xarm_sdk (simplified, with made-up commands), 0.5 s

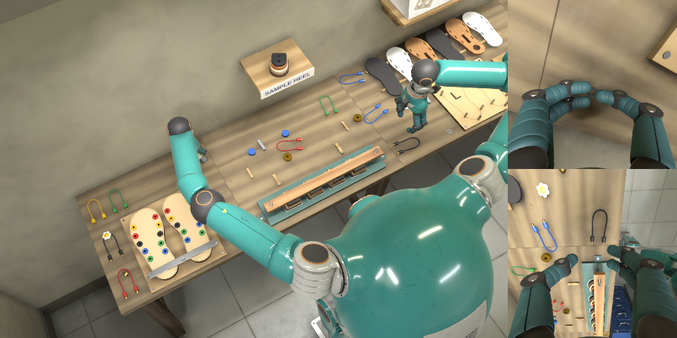R 378 -299 144, 0 0 -100, -100 -2 0, 43, tips 0 -30 146, 12 29 147, -12 29 147. L 643 342 -1, 0 -1 -100, -38 92 0, 5, tips 0 13 129, 12 -10 131, -12 -10 130. Base. Camera -198 455 1475, 44 -17 -88, -46 -88 -6
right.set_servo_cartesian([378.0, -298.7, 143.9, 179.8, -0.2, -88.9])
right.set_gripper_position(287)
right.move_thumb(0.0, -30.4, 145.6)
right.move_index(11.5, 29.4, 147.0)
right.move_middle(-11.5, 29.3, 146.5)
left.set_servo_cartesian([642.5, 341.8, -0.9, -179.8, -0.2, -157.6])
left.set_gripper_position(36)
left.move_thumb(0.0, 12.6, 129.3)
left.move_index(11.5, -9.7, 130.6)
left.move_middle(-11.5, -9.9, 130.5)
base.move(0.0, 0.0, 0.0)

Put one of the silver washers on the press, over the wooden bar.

right.set_servo_cartesian([378.3, -298.4, 144.2, 179.8, -0.2, -88.9])
right.move_thumb(0.0, -29.6, 145.6)
right.move_index(11.5, 30.0, 146.9)
right.move_middle(-11.5, 29.4, 146.5)
left.set_servo_cartesian([641.1, 343.0, 4.1, -179.9, -0.4, -157.6])
left.set_gripper_position(0)
left.move_thumb(0.0, 8.6, 126.9)
left.move_index(11.5, -5.7, 128.6)
left.move_middle(-11.5, -6.8, 129.1)
base.move(0.2, 0.0, 0.0)
